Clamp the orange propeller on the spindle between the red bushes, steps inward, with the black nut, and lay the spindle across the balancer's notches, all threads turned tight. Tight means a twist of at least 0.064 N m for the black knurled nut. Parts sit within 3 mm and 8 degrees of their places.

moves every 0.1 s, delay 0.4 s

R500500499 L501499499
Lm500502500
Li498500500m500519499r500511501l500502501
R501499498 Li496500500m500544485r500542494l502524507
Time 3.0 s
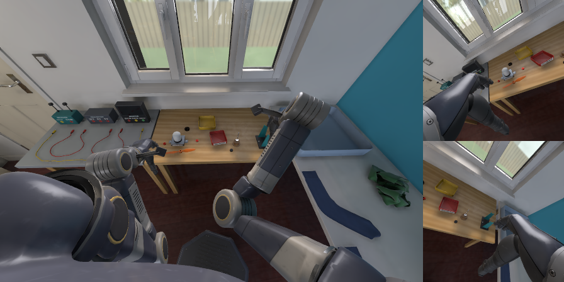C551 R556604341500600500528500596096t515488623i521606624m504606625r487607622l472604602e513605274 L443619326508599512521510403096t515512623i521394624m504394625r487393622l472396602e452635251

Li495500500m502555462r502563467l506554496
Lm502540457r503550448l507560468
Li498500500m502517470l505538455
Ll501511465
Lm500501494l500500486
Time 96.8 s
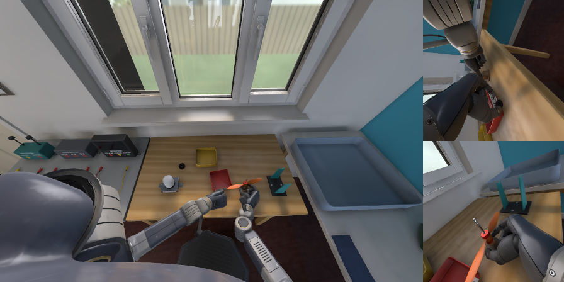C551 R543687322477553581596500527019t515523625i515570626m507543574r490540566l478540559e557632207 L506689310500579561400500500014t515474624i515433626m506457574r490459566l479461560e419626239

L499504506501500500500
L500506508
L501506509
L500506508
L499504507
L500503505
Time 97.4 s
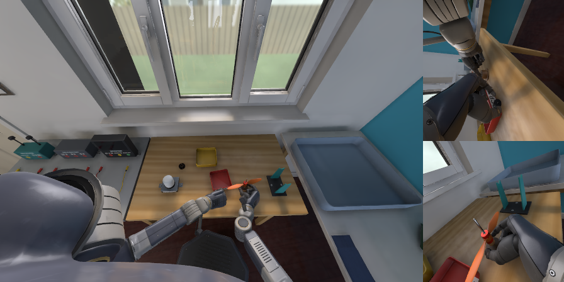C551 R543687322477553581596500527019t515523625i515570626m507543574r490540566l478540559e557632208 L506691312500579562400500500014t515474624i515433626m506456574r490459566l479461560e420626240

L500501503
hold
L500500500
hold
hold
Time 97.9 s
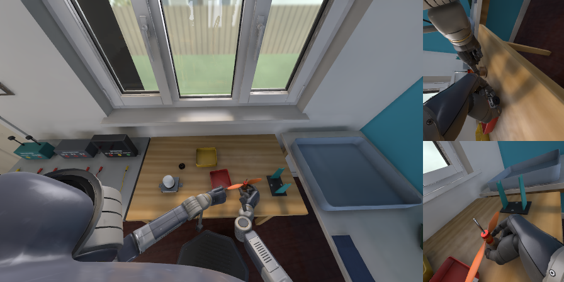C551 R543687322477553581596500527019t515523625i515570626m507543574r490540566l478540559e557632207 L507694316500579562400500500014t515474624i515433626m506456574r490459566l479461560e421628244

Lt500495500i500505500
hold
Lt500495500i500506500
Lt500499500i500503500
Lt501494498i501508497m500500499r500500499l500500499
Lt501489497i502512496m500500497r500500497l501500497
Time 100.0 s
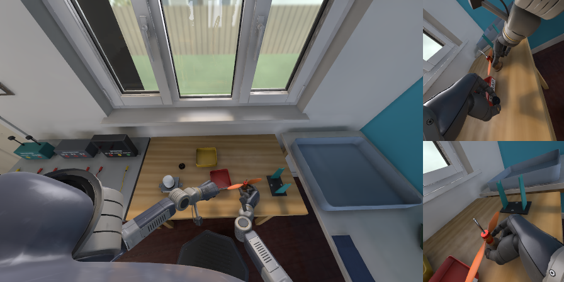C551 R543687322477553581596500527019t515523625i515570626m507543574r490540566l478540559e557632208 L500688311520597510417522449007t515469624i515438626m506456565r490459557l478459552e411623245

L490500498478484485500
L490501497479484486500
L492507497484487489500
L495512498489491492500
L498513498494496496500
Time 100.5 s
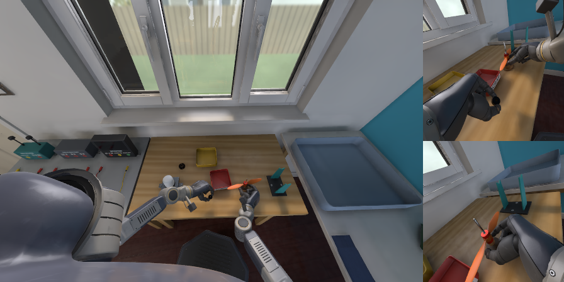C551 R543687322477553581596500527019t515523625i515570626m507543574r490540566l478540559e557632207 L495687309547586480443513419007t515469624i515438626m506456563r490458556l478458551e409621243

L499512499498499499500
L500510499
L500507499
L501503499500500500500
hold
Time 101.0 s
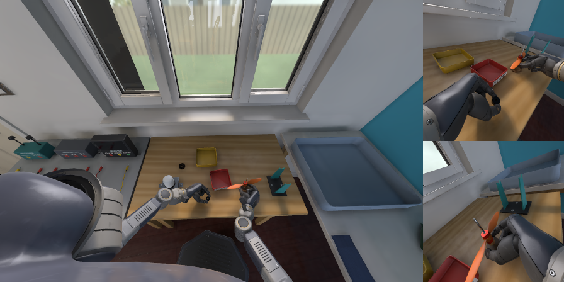C551 R543687322477553581596500527019t515523625i515570626m507543574r490540566l478540559e557632208 L493692308563572472459501409007t515469624i515438626m506456563r490458556l478458551e413623240

hold
L500500499
hold
hold
hold
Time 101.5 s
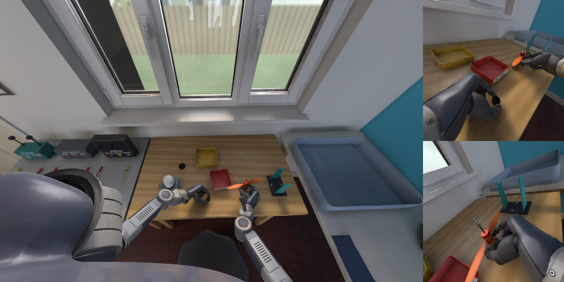C551 R543687322477553581596500527019t515523625i515570626m507543574r490540566l478540559e557632208 L493694308564572472459500409007t516469624i515438626m506456563r490458556l478458551e414623241

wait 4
Lt500490497i502510497m500499500r500499500
Lt500497499i501503499m500499500r500499500
L500501499t500501500i500499500m500501500r500501500
Lt500503500i499498500m500501500r500501500
Lt499504500i499497500
Lt499504500i499494500m500500501
Lt499507500i499491500m500500504r500502503l500502504
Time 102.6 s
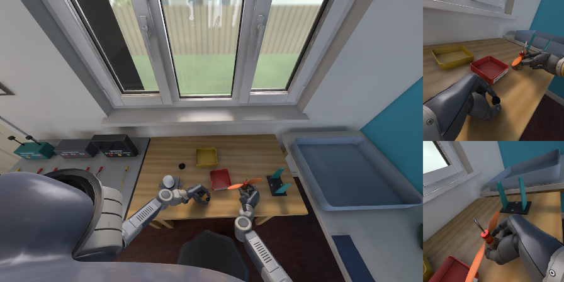C551 R543687322477553581596500527019t515523625i515570626m507543574r490540566l478540559e557632208 L493694308563572472459500409008t516470624i516437626m506455563r490457556l478458551e414623240

L500501500t499508500i500491500r500501506l500501503
Li500492500m500500508l501501506
Lt498505500r500500503l501501504
Li499496500m500500506r500500502l501501504
Lt499497500i500502500r500500504
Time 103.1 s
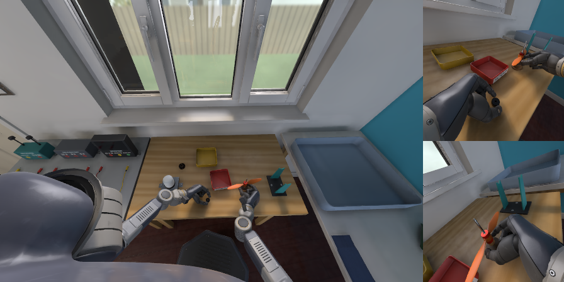C551 R543687322477553581596500527019t515523625i515570626m507543574r490540566l478540559e557632208 L493694308564572472459500409016t516476624i515432625m506456565r490460558l478460553e414623240

L500499499t499491499i500508499m500500499r500500501l500499500
L500493499t500485497i501514497m500500497r499499498l500500497
L501484499500500501500t500486497i501513497m500500497r500500497
L502472498502499505500t499506501i499495501m500500502r500500502l500500502
L503463496503499509500m500500502r500501503l500500502
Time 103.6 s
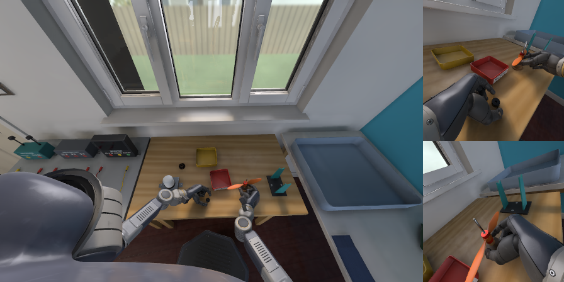C551 R543687322477553581596500527019t515523625i515570626m507543574r490540566l478540559e557632208 L493694308563572472459500409021t516478624i515427625m506457573r491460565l479461559e414623240

L505461495504498511500m500500502r500500502e492490488
L505465495505497512500t500504501m500500502r500500501l500500501e511500477
L504469497505497513500r500500501
L504474496505497516500
L505482494506497520500e532509481
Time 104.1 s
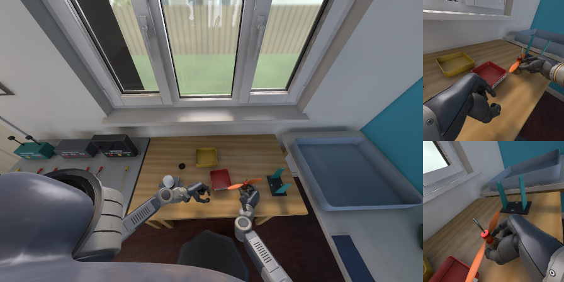C551 R543687322477553581596500527019t515523625i515570626m507543574r490540566l478540559e557632207 L493681307557578475460499409016t515475624i515431625m507457573r490460565l479461559e407618238

L506493495508496523500e534511485
L506510496509495524500
L506523495508496523500
L505526496507497518500
L503521498505498512500
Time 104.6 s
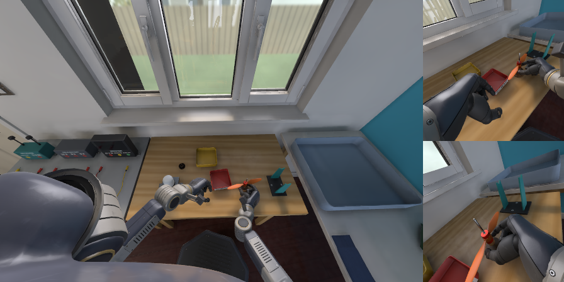C551 R543687322477553581596500527019t515523625i515570626m507543574r490540566l478540559e557632208 L495669305535592485465498406019t515477624i515429625m507457574r490460566l478461559e417620228

L501511498
hold
L500500499
hold
hold
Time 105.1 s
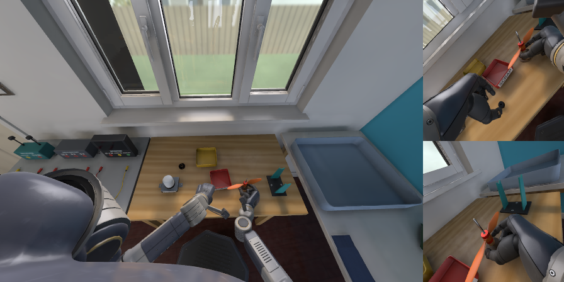C551 R543687322477553581596500527019t515523625i515570626m507543574r490540566l478540559e556632207 L496679304501600500473500404019t515477624i515429625m507457574r490460566l478461559e426626230

Lt500505501i501495501m499500506
Lt500516502i501482502m498494525
Lt500527500i504474501m497469545
Lt501528498i506476499m497445542
Lt501519497i506486498m500452523
Lt500510498i505491498m504472505
Lm503485499
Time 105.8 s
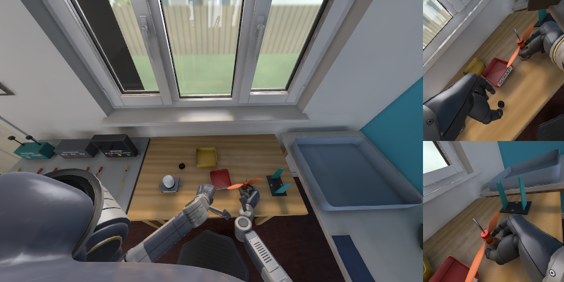C551 R543687322477553581596500527019t515523625i515570626m507543574r490540566l478540559e556632208 L496679304501600500472500404029t515483626i515422627m507457584r490460566l478461559e426626230

hold
hold
L500502499t500491501i500506501m500505500
L500504499t500483501i500514501m500513500
L500505499t500484501i500513500m500513500
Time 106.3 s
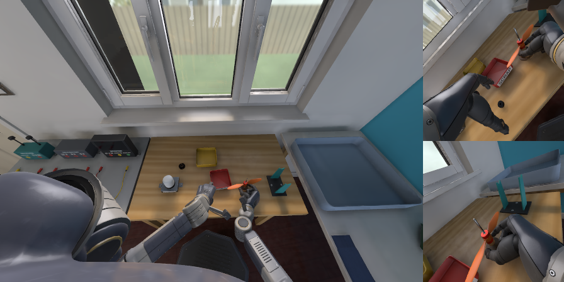C551 R543687322477553581596500527019t515523625i515570626m507543574r490540566l478540559e556632208 L496679304501600500472500404096t515512623i523395624m506397625r490460566l478461559e426626230

L500506500t500487500i500511499m500512500
L500506500t500486500i500511500m500512500
L499506499501500501500t500486500i500513500m500512500
L499506499t500487500i500513500m500512500
L500507499i500511500m500512500
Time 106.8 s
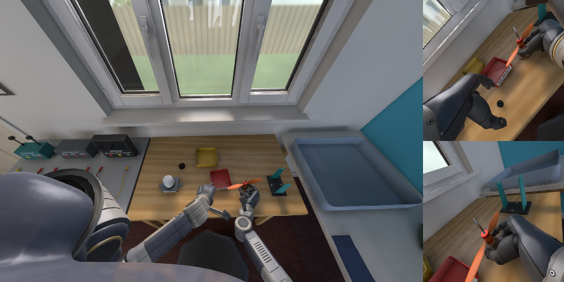C551 R543687322477553581596500527019t515523625i515570626m507543574r490540566l478540559e556632208 L496681304500600500472500404075t515497624i523408626m506406625r490460566l478461559e426626230

L500507499t500498500i500504500m500505500
L500506499t500499500i500503500m500505500
L500506499t500498500m500501500
L500506500t500499500m500502500
L500504500t500496500i500502500m500502500
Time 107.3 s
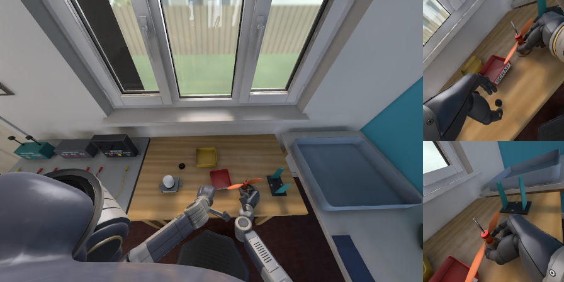C551 R543687322477553581596500527019t515523625i515570626m507543574r490540566l478540559e556632208 L496684304499600501472501404038t515479624i523426625m506424625r490460566l478461559e427626230

L500502500t500501500i500499500m501500500
L500501499t500501500i501500500
hold
hold
Li499500500m499501500
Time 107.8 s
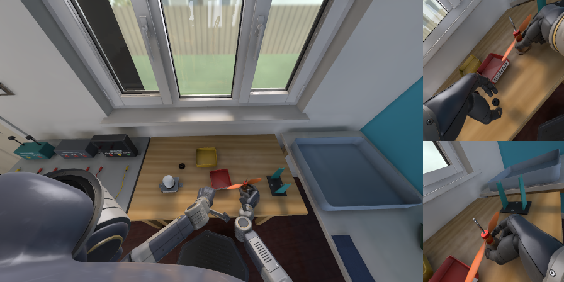C551 R543687322477553581596500527019t515523625i515570626m507543574r490540566l478540559e556632208 L496688304500600501472501404031t515476624i523430625m506429625r490460566l478461559e427626231

L499500500i499500500
L497502502
L495505505499500500500
L493508507
L494509507
L496509504
L498508501
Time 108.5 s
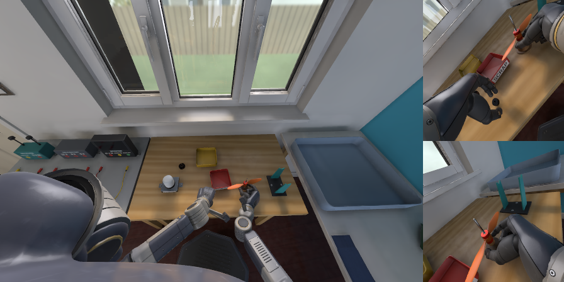C551 R543687322477553581596500527019t515523625i515570626m507543574r490540566l478540559e556632208 L495689305500600500472500404033t515478624i523429625m506429625r490460566l478461559e427626231

L499506500
L500505500
Lt500499500
hold
Lt501498500
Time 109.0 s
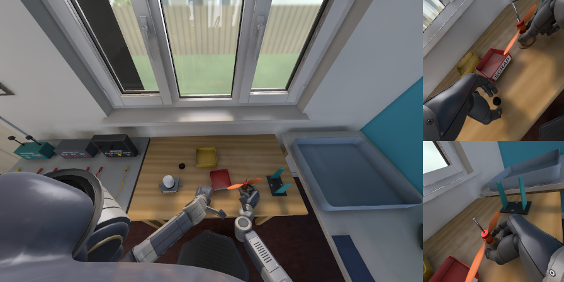C551 R543687322477553581596500527019t515523625i515570626m507543574r490540566l478540559e557632208 L493694307500600500472500404033t515478624i523429625m506429625r490460566l478461559e428626231

hold
Lt501495500i500503500m500504500
Li500504500
Lt501494500m500505500
Lt501494500i500504500m500505500
L499503500t501494500i500504500m500505500
Lt501493499i500504500m500505500
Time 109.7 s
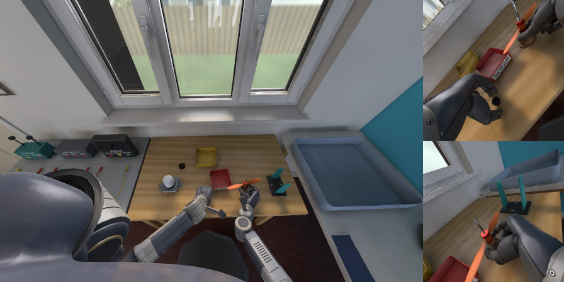C551 R543687322477553581596500527019t515523625i515570626m507543574r490540566l478540559e557632208 L494694308500600500472500404034t514479624i523429625m506430625r490460566l478461559e428627231

Lt501492499i500504500m500505500
Li500504500m500505500
Lt501493500i500504500m500505500
Lt501493500i500504500m500505500
Lt501498500i500505500m501500500
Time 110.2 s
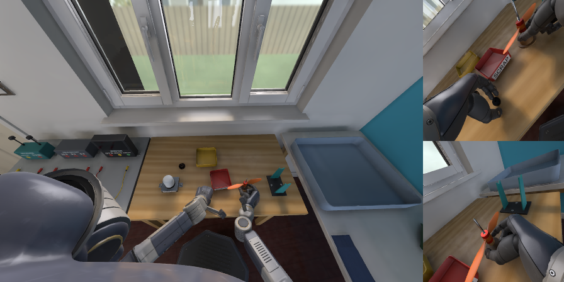C551 R543687322477553582596500527019t515523625i515570626m507543574r490540566l478540559e557632208 L494694308500600499472499404024t514477625i523437625m506439625r490460566l478461559e428627232

Li500505500
Lt500495499i500502500m500502499
L499503499500500500500t501487497i499502499m499506498r500500499
Lt502480495i499504498m499508497r500500497l501500497
Lt503476493i499507497m500508496
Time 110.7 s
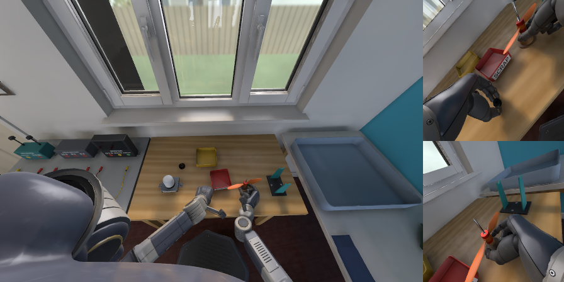C551 R543687322477553582596500527019t515523625i515570626m507543574r490540566l478540559e557632208 L494694308500600499472499404016t515474625i524442625m506443626r490460566l478461559e428627232

L499502500t502478494m500508496r500500497
L500494500i498508497r500500497l501500498
L501482501500500499500m499509496l500500498
L508466504499499494500t501480494r500500497l500500498
L515453507498497490500r500500497l500500498
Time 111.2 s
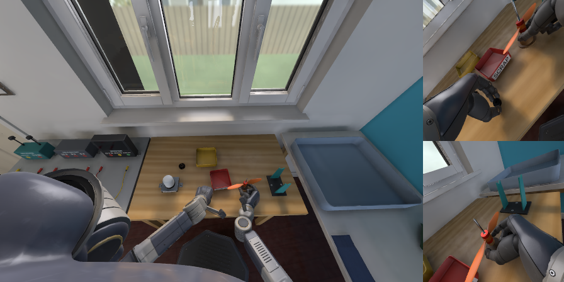C551 R543687322477553582596500527019t515523625i515570626m507543574r490540566l478540559e557632208 L494694308500600499472499404013t515472625i524443625m507444625r490460563l479461557e428627231

L521447509497495487500
L525447511497494486500r500499498l500499498
L532451514498494489500
L539458517498493495500
L546471519499491502500m499510495r499499499l500499499
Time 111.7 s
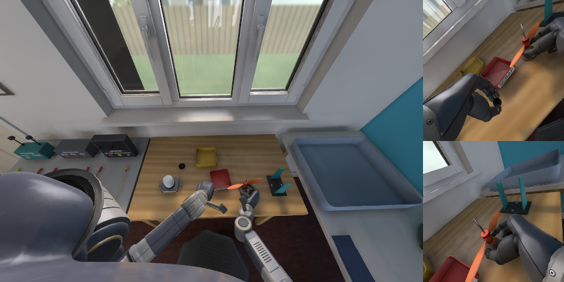C551 R543687322477553581596500527019t515523625i515570626m507543574r490540566l478540559e557632208 L498677310510599497475500403013t515471625i523443625m506443626r491460559l479461554e430627232

L551485520500491509500
L550503518501492516500
L544516515502493518500r500498499l500499499
L530516508502496512500
L515510501
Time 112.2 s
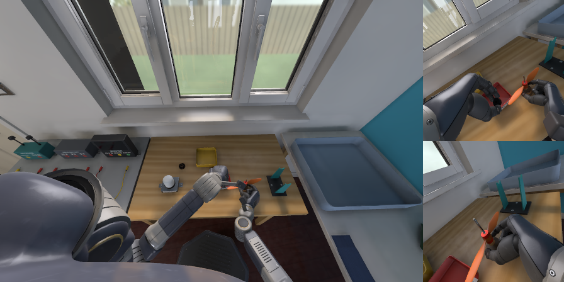C551 R543687322477553581596500527019t515523625i515570626m507543574r490540566l478540559e557632208 L520656318520598496489499401013t515471625i523443625m506443626r490459557l478459552e448635257

L505505498500500500500
hold
hold
hold
hold
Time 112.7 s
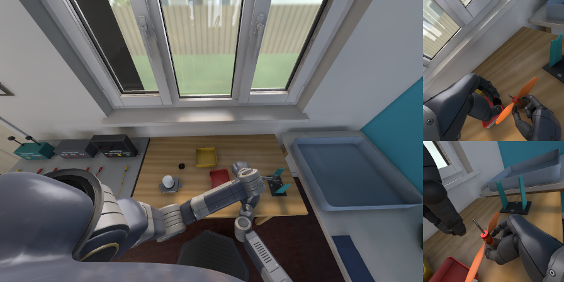C551 R543687322477553581596500527019t515523625i515570626m507543574r490540566l478540559e556632207 L535662323499600499498499400013t515471625i523443625m506444626r490457556l478458551e463632272

hold
hold
hold
hold
L503500501
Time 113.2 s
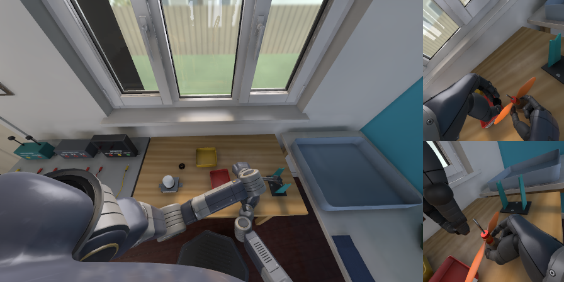C551 R543687322477553581596500527019t515523625i515570626m507543574r490540566l478540559e556632207 L536662323500600499498499400013t515471625i523443625m506444626r490457556l478458551e463632272

L508499502
L512499503
L513499503
L511499502
L507499501
L503502500
L501505499t501481494i498509496
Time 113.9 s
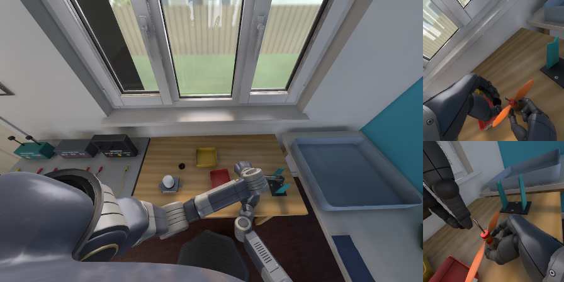C551 R543687322477553581596500527019t515523625i515570626m507543574r490540566l478540559e556632207 L539662324500600499498499400013t515471625i523443625m506444626r490457556l478458551e466631274

L499507499
L499508499
L499510499
L499512498
L499515497
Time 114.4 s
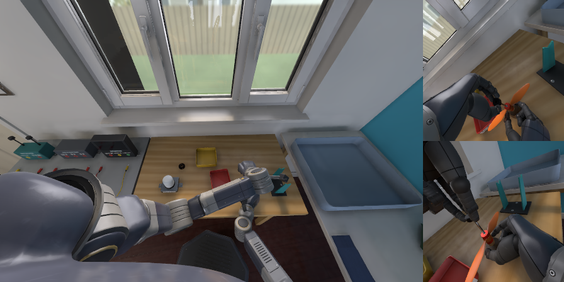C551 R543687322477553581596500527019t515523625i515570626m507543574r490540566l478540559e556632207 L543664325500600499498499400013t514471625i523443625m506444626r490457556l478458551e468630275

L500516497
L500513498
L499510498
L499506499
R499499499501501499500 L499503499
